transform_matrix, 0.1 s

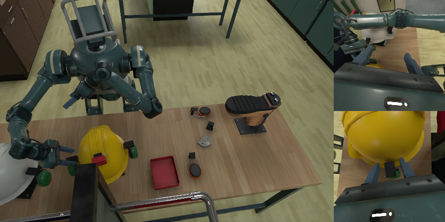R 537 -127 204, -13 61 -78, 98 22 0, 54. L 346 -106 369, 16 -79 -59, -93 7 -35, 87. Base. Camera 1004 188 1087, -60 13 -79, 16 99 4
right matrix: -0.171 0.976 -0.133 0.537 0.762 0.217 0.610 -0.127 0.624 0.003 -0.781 0.204; gripper: 0.054
left matrix: -0.318 -0.934 0.163 0.346 -0.609 0.069 -0.791 -0.106 0.727 -0.351 -0.590 0.369; gripper: 0.087
base: 0.000 0.000 0.000

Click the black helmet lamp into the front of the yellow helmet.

right matrix: -0.161 0.978 -0.132 0.537 0.766 0.208 0.609 -0.141 0.623 -0.003 -0.782 0.225; gripper: 0.072
left matrix: -0.332 -0.930 0.159 0.346 -0.654 0.106 -0.749 -0.070 0.680 -0.353 -0.643 0.353; gripper: 0.066
